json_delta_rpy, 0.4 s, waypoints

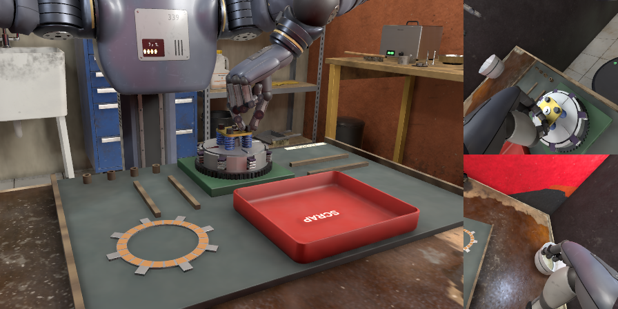R 461 -345 297, 0 0 -100, 92 -39 0, 96, tips 15 -12 123, 21 106 124, 4 106 125, -13 107 122, -28 104 102. L 461 59 107, 0 1 -100, 19 98 1, 0, tips 15 -37 124, 16 -57 125, 7 -45 63, -10 -41 57, -22 -41 51. Camera 1061 -232 268, -87 38 -31, 40 92 2

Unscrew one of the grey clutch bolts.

{"right": {"position": {"x": 0.2, "y": -0.7, "z": -0.1}}, "left": {"position": {"x": 0.9, "y": -1.1, "z": 0.6}, "rotation": {"roll": -0.4, "pitch": 0.0, "yaw": 30.7}, "thumb": {"thumb_x": 2.4, "thumb_y": -13.0, "thumb_z": -4.8}, "index": {"index_x": 1.8, "index_y": 12.2, "index_z": -4.4}, "middle": {"middle_x": 0.0, "middle_y": 0.1, "middle_z": -0.2}, "ring": {"ring_x": 0.0, "ring_y": -0.9, "ring_z": -0.8}, "little": {"little_x": 0.3, "little_y": 0.0, "little_z": -0.2}}}
